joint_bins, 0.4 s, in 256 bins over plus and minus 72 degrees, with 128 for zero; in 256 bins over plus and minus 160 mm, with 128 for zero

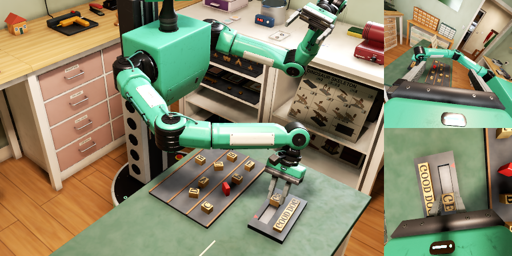R joints 90 27 -89 66 -109 103 121, 748 -277 41, 3 -38 -92, -100 -9 0, 29. L joints 75 22 -18 91 -70 85 -6, 582 94 425, -3 -98 -22, -97 -3 25, 110. Torso joints 486. Base. Camera 1127 -1151 959, -52 63 -58, 77 64 0

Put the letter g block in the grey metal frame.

127 127 128 128 128 127 129 44 128 128 128 128 128 128 128 255 128 128 128 128
